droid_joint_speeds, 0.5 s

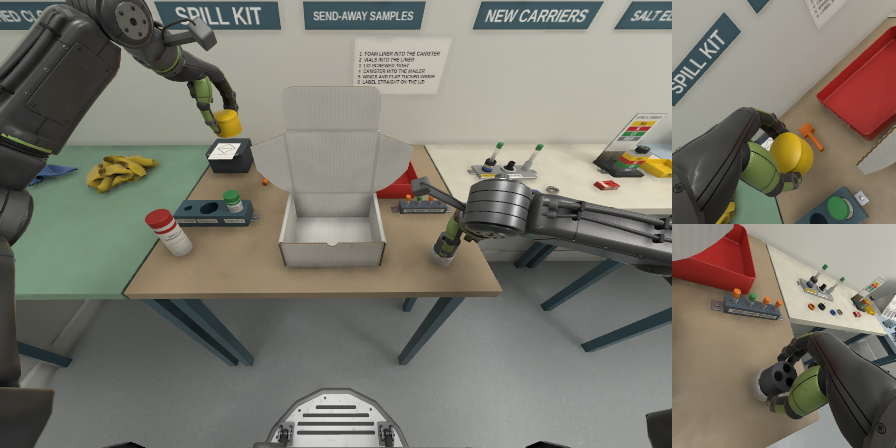R joints 87 59 -83 133 54 -103 105, 424 -249 881, 4 3 -100, 81 -58 2, 48, tips 15 15 125, 24 79 126, 7 78 125, -10 41 66, -21 39 59. L joints 97 42 -64 78 70 -82 24, 619 246 1068, 10 -2 -99, -98 16 -10, 50, tips 15 -14 124, 24 -79 125, 7 -78 125, -10 -43 56, -22 -42 51. Torso joints 304. Base. Head 0 46. Camera 103 0 1274, 69 0 -72, 0 -100 0

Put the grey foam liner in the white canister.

[0.11, -0.07, 0.09, -0.08, 0.19, -0.14, -0.10, 0.48, 0.001, -0.002, 0.000, -0.002, 0.002, 0.000, 0.000, 0.002, 0.000, 0.000, 0.000, 0.000, 0.000, 0.000, 0.000, 0.00, 0.00, 0.00, 0.00, 0.00, 0.00, 0.00, 0.64, 0.000, 0.000, 0.000, 0.000, 0.000, 0.000, 0.000, 0.000, 0.000, 0.000, 0.000, 0.000, 0.000, 0.000, 0.000, 0.000, 0.000, 0.000, 0.000, 0.00, 0.00]
